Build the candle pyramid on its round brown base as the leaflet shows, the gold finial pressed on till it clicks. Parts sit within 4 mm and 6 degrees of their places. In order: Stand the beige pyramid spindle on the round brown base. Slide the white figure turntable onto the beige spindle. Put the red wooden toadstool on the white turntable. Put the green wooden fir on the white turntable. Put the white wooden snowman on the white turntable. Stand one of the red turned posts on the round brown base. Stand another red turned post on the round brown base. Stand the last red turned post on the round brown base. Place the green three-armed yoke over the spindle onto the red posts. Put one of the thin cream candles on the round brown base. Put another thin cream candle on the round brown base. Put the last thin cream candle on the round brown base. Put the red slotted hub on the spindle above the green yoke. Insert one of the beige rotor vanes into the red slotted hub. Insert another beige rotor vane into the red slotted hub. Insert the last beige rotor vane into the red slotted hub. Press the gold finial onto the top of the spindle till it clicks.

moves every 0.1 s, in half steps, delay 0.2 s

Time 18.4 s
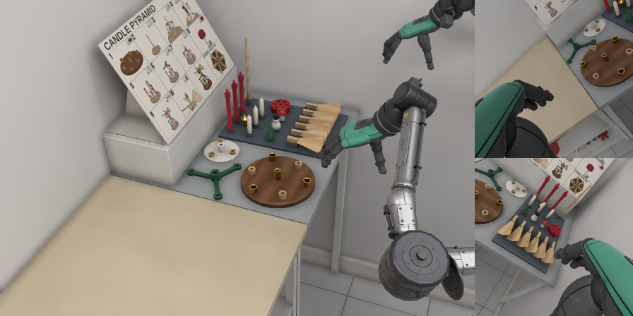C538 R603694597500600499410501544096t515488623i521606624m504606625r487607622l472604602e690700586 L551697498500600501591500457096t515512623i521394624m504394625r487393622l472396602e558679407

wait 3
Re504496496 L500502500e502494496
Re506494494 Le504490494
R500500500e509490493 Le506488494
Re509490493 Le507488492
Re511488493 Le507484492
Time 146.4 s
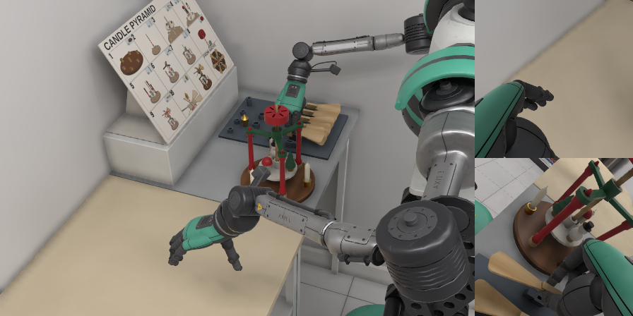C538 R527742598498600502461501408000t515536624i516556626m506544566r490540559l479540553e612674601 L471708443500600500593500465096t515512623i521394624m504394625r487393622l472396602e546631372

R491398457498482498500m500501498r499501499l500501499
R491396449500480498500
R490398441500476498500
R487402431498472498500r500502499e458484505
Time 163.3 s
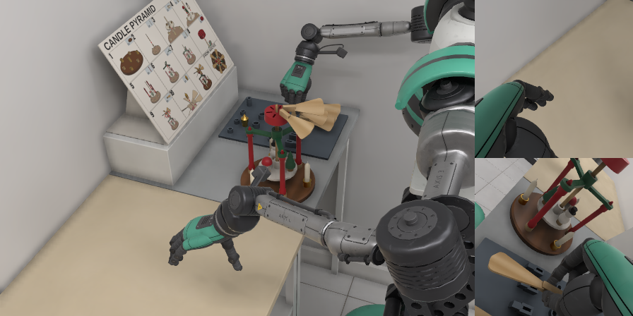C538 R530734611497600501445500416000t515537624i516557625m507544565r490541557l479540552e617669604 L471708443500600500594500465096t515512623i521394624m504394625r487393622l472396602e546631372

R457396453496540502500
R459398451496538500500
R459398451498540502500r500502499l500501499
R459402447498544502500
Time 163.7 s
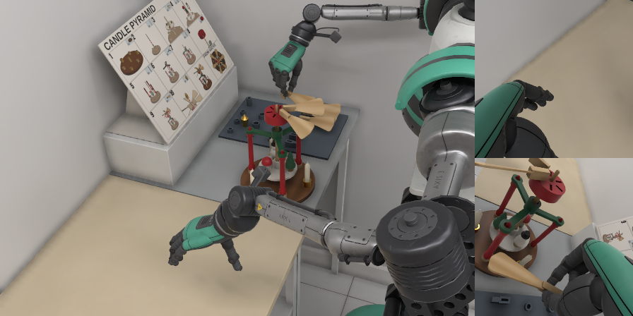C538 R519709599497600501421499439000t515537624i516557625m507545563r490542556l478541551e621663607 L471708443500600500594500465096t515512623i521394624m504394625r487393622l472396602e546631372

R462414431496552502500
R466430416498560502500
R475458398498568502500
R483482387498574502500
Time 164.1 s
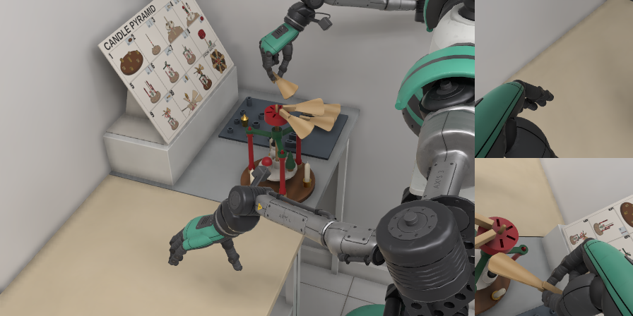C538 R512693586497600502405497470000t515537624i516557625m507545563r490543556l478542551e617661609 L471708443500600500593500465096t515512623i521394624m504394625r487393622l472396602e546631372

R490500385498574502500
R491508393500568504500
R496514416500554504500
R498516440500538502500
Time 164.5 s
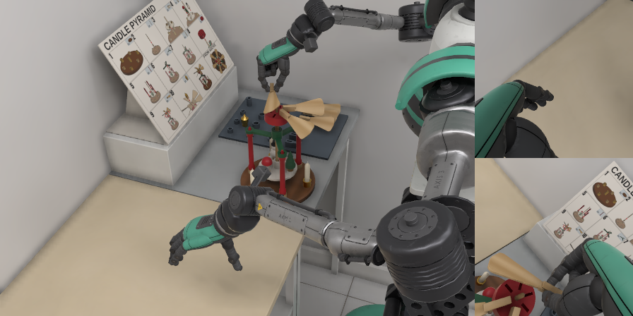C538 R509691562496600503403495523000t515537624i516557625m507545563r490543556l478542551e602673599 L471708443500600500594500465096t515512623i521394624m504394625r487393622l472396602e546631372

R500522468500522500500
R501526488
R502518498500502498500
hold
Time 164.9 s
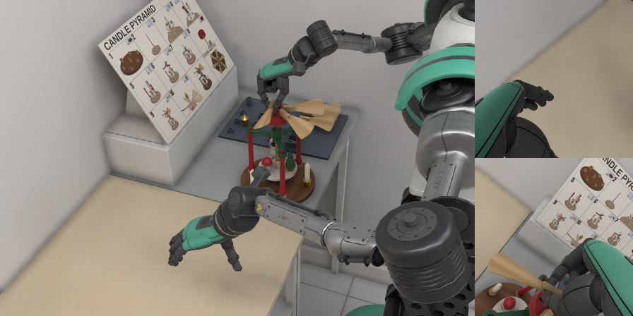C538 R508695553495600504409494541000t515537624i516557625m507545563r490543556l478542551e596679592 L471708443500600500593500465096t515512623i521394624m504394625r487393622l472396602e546631372

hold
hold
R500502500496502502500
R502506504492506505500
R504508506492506505500
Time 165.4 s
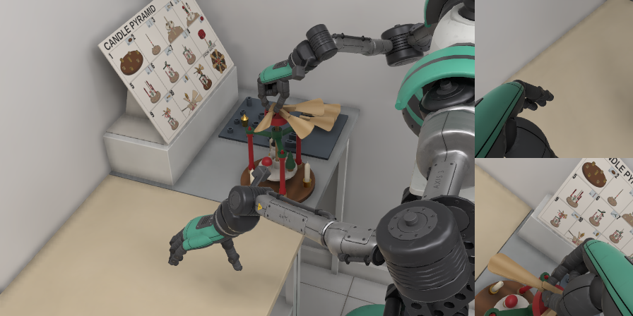C538 R509696553495600503409494541000t515537624i516557625m507545563r490543556l478542551e597679592 L471708443500600500594500465096t515512623i521394624m504394625r487393622l472396602e546631372

R504510504496504504500
R502512500
R500512500
R498510500
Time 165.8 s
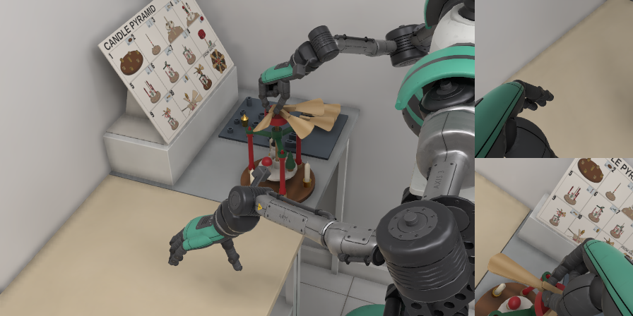C538 R509698554492600499411494545000t515537624i516557625m507545563r490543556l478542551e600680592 L471708443500600500594500465096t515512623i521394624m504394625r487393622l472396602e546631372

R498510500
R500510500
R500510500
R500506500
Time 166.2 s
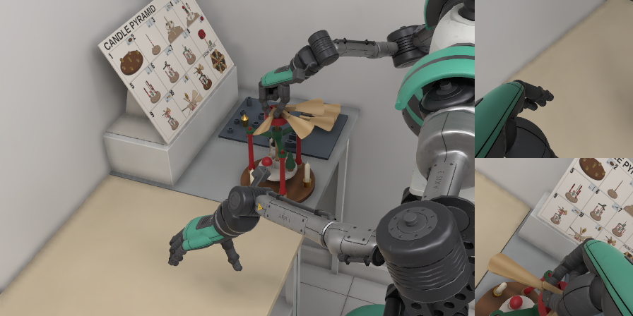C538 R509701554492600499411493545000t515537624i516557625m507545563r490543556l478542551e601681592 L471708443500600500594500465096t515512623i521394624m504394625r487393622l472396602e546631372

hold
hold
Rt502509497i502491497
R500498500t500503499i500497499
Rt500499500i500501500
